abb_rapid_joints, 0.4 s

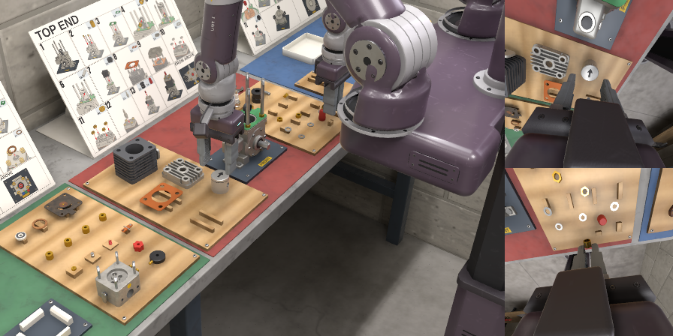R joints 1 55 16 120 1 -11 -2, 339 -193 938, 0 0 -100, 1 -100 0, 13. L joints -8 44 36 90 2 9 -77, 412 140 943, 0 -1 -100, -99 -13 0, 49. Torso joints 900. Base. Camera -291 1036 1771, 46 -66 -59, -82 -58 2
T_ROB_R: MoveAbsJ [0.5,54.9,15.8,119.6,1.0,-10.6,-2.3], vmax, fine, tool0;
T_ROB_R: g_MoveTo 12.5;
T_ROB_L: MoveAbsJ [-7.6,44.4,36.3,89.8,2.2,9.2,-77.1], vmax, fine, tool0;
T_ROB_L: g_MoveTo 49.3;
Set_torso [900.4];
Set_base [0.0,0.0,0.0];

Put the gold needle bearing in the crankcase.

T_ROB_R: MoveAbsJ [-18.7,48.0,10.8,119.3,3.3,1.6,15.0], vmax, fine, tool0;
T_ROB_R: g_MoveTo 10.7;
T_ROB_L: MoveAbsJ [-7.6,44.4,36.3,89.9,2.2,9.2,-77.1], vmax, fine, tool0;
Set_base [-0.1,0.1,0.0];
